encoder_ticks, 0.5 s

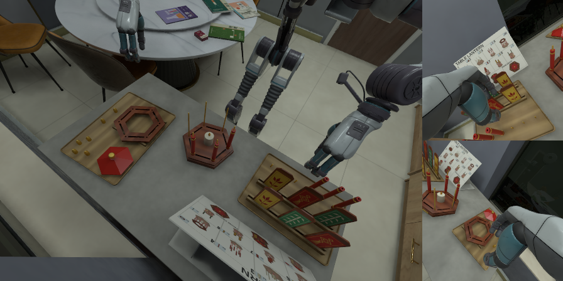R joints 131 87 -116 128 75 -50 21, 564 -361 252, 0 0 -100, 91 42 0, 56, tips 21 20 153, 33 96 154, 9 96 154. L joints 86 86 -73 133 53 -62 57, 559 366 228, 0 0 -100, -100 -1 0, 40, tips 22 -27 153, 34 -88 155, 9 -88 155. Torso joints 500. Base. Camera 970 216 704, -48 -24 -85, -57 81 9
3543,3038,723,3503,2901,1480,2287,56,21,20,153,33,96,154,9,96,154,3021,3024,1218,3566,2650,1337,2694,40,22,-27,153,34,-88,155,9,-88,155,500,0,0,2048

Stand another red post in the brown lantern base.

3543,3037,724,3502,2901,1479,2287,56,21,20,153,33,96,154,9,96,154,2948,3121,1177,3521,2630,1505,2639,41,21,-27,154,34,-88,154,9,-87,155,499,0,0,2048
